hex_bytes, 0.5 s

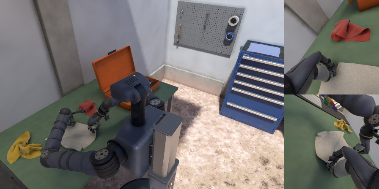R -322 973 930, 0 100 0, -95 0 -31, 0, tips 16 41 122, 24 55 124, 6 54 124, -10 43 56, -22 42 51. L -506 985 1006, 0 100 0, 37 0 -93, 0, tips 16 -37 125, 23 -50 125, 8 -50 127, -10 -40 63, -21 -39 56. Base. Camera 1803, 0 58 82, 100 -1 0

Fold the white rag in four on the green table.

81183177E7C18007BEFFC8008008008008008008008008008008008008008008007EA7FA6CC84B84A85DFFF8008008008008008008008008008028027DB7F97FC7E1800800800
